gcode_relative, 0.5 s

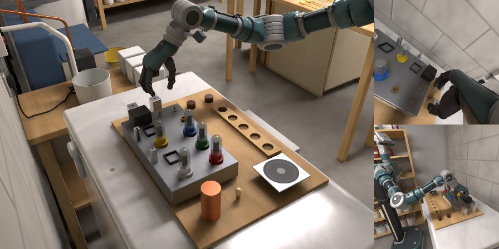R 653 -350 132, 1 0 -100, 99 17 1, 43, tips 15 18 124, 23 76 126, 6 76 125, -10 41 65, -22 40 59. Base. Camera 854 516 652, -25 -76 -60, -94 34 -4

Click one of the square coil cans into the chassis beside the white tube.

G91 G1 X8.6 Y-34.9 Z-26.7 A-0.2 B0.2 C0.6 S43.7
M100 (ring) 0.0 -1.0 0.8
M100 (little) 0.1 -0.1 1.0
